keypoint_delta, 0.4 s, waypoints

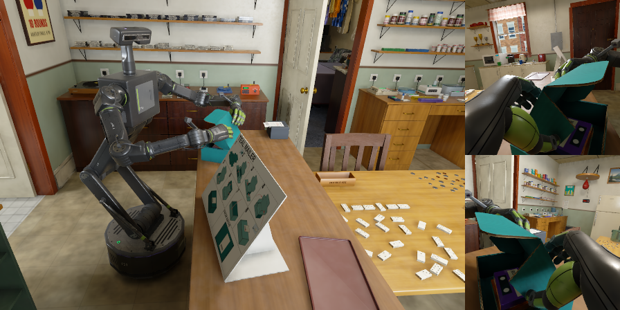R -42 527 1259, 10 67 74, 79 -50 35, 60, tips 15 10 124, 21 86 126, 4 84 125, -13 85 122, -28 87 109. L 6 521 1428, -32 65 -69, -47 52 71, 59, tips 16 -10 125, 21 -85 126, 4 -84 125, -13 -85 122, -28 -87 109. Base. Camera 1538, 1 44 90, 100 -3 0

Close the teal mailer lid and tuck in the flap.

R492526502503498501496503498t500500500i500496499m500499500r500500500l500499500 L493525502502497497497502503t500500499i500501499m500501500r500501500l500501500 B500500500
